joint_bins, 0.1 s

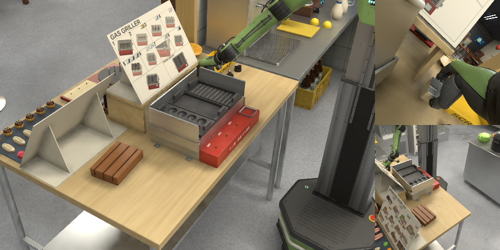R joints -17 46 51 -42 96, 181 -692 869, -11 -15 -98, 5 -99 14, 45, tips 15 17 124, 24 77 126, 7 77 125, -10 40 59. Torso joints 931. Base. Camera 1731 412 2008, -63 -49 -60, -62 79 0

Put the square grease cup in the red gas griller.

114 132 151 119 130 80 128 128 128 128 128 128 128 128 128 128 129 127 128 128 128 128
